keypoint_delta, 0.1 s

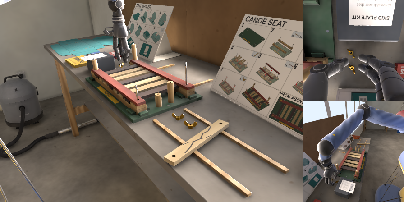R -177 378 1327, 0 100 0, -47 0 88, 26, tips 0 -25 176, 15 24 178, -15 23 178. Base. Camera 1244, -3 43 90, 100 8 0

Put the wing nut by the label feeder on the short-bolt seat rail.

R501520500495500505504500494t500504500i500495500m500496500 B500500500
